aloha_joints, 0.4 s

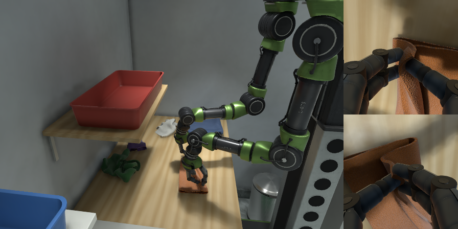R joints -16 3 86 -7 -76 -159, 428 -113 70, -44 1 -90, -90 8 44, 0, tips 0 -8 144, 12 -1 145, -12 1 145. L joints -24 -5 92 -9 -74 -152, 371 84 60, -41 1 -91, 91 5 -41, 0, tips 0 13 144, 12 -5 147, -12 -3 146. Torso joints 740. Base. Camera 390 936 806, 13 -89 -43, -99 -14 0
[-0.424, -0.081, 1.608, -0.152, -1.294, -2.661, 0.00, 0.000, 0.013, 0.144, 0.012, -0.005, 0.147, -0.012, -0.003, 0.146, -0.286, 0.049, 1.494, -0.117, -1.320, -2.768, 0.00, 0.000, -0.008, 0.144, 0.012, -0.001, 0.145, -0.012, 0.001, 0.145, 0.740, 0.000, 0.000, 0.000]

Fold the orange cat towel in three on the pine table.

[-0.400, -0.036, 1.548, -0.132, -1.299, -2.687, 0.00, 0.000, -0.017, 0.126, 0.012, 0.020, 0.132, -0.012, 0.020, 0.132, -0.271, 0.103, 1.414, -0.108, -1.314, -2.792, 0.00, 0.000, 0.021, 0.125, 0.012, -0.023, 0.131, -0.012, -0.020, 0.133, 0.740, 0.000, 0.000, 0.000]
